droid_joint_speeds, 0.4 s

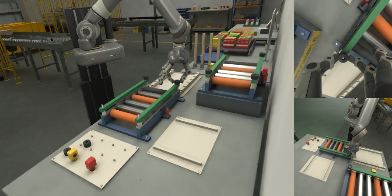R joints -65 43 -30 102 12 53 126, 460 357 125, -3 -5 -100, -46 -88 6, 26, tips 0 -25 175, 30 95 176, 0 24 178, -30 94 176. Torso joints 874. Base. Camera 1299 -231 538, -81 38 -45, 46 89 -8

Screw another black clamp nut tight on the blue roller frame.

[0.00, 0.00, 0.00, 0.00, 0.00, 0.00, 0.01, 0.78, 0.000, -0.009, 0.001, 0.000, 0.034, -0.018, 0.000, 0.009, 0.001, 0.000, 0.033, -0.015, 0.000, 0.000, 0.000, 0.000]
